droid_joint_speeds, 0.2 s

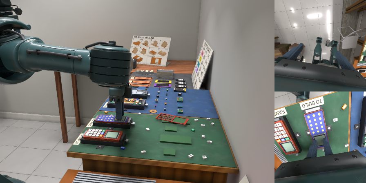R joints 103 90 -114 123 -96 80 -76, 326 -393 44, 0 0 -100, 95 33 0, 21. L joints 122 49 -90 124 -58 98 -102, 313 162 269, 0 0 -100, 0 -100 0, 110. Torso joints 370. Base. Camera -349 -828 428, 83 44 -34, 47 -88 0

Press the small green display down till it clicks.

[-0.05, -0.02, -0.03, -0.02, -0.04, -0.07, 0.00, 0.81, 0.00, 0.00, 0.00, 0.00, 0.00, 0.00, 0.00, 0.00, 0.000, 0.000, 0.000, 0.00]
